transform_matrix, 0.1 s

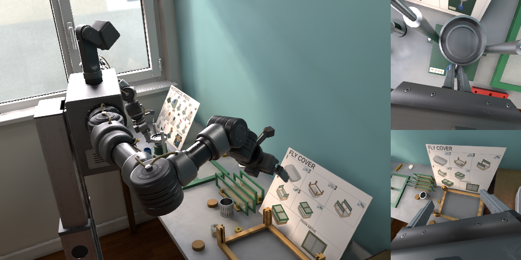R 524 -414 384, 54 39 -75, 58 -82 0, 110. L 257 564 103, 25 5 -97, 19 -98 0, 8. Base. Camera 100 -1361 1002, 20 89 -41, 97 -25 -7
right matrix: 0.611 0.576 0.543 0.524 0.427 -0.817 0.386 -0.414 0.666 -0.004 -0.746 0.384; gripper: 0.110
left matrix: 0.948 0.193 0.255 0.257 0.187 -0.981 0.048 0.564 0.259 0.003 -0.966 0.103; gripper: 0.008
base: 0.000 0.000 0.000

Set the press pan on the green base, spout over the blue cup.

right matrix: 0.611 0.576 0.543 0.524 0.427 -0.817 0.387 -0.414 0.667 -0.004 -0.745 0.384
left matrix: 0.946 0.193 0.261 0.257 0.187 -0.981 0.049 0.563 0.265 0.002 -0.964 0.101; gripper: 0.000
